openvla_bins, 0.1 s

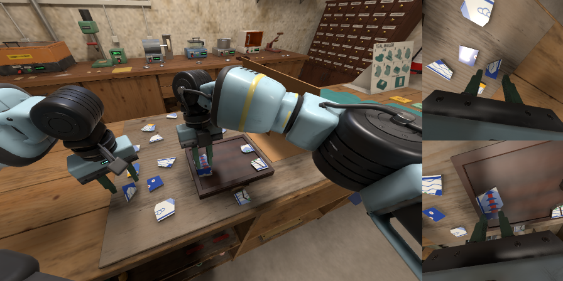R -21 64 412, 9 88 46, 94 -23 26, 25. L -229 110 370, -1 75 67, -77 42 -48, 43. Base. Head 10 41. Camera 387, 0 -75 -66

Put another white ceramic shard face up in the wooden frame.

141 130 123 131 127 129 59 128 128 128 128 128 128 101 128 128 128 128 128
